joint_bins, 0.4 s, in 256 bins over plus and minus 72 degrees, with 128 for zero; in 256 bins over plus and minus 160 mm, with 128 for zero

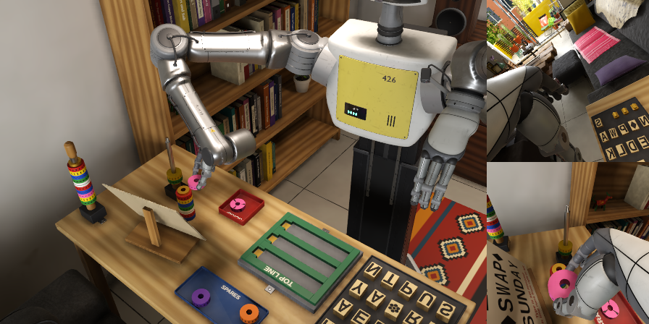R joints 89 70 -109 121 -105 101 33, 454 -407 1026, 39 -31 -87, -67 -74 -4, 28, tips 13 18 134, 16 77 135, 7 48 68, -11 47 60. L joints 76 78 -28 118 -94 102 -125, 500 247 1339, 0 0 -100, -100 0 0, 104, tips 9 10 133, 25 -112 135, 6 -113 135, -11 -113 131. Torso joints 812. Base. Camera 1267 375 1990, -62 -46 -63, -55 83 -7

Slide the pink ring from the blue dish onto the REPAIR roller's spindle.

135 160 123 140 118 127 108 32 127 128 128 128 128 128 128 128 128 128 128 128 128 128 128 128 128 128 128 255 128 128 128 128 128 128 128 128 128 128 128 128 128 128 128 128
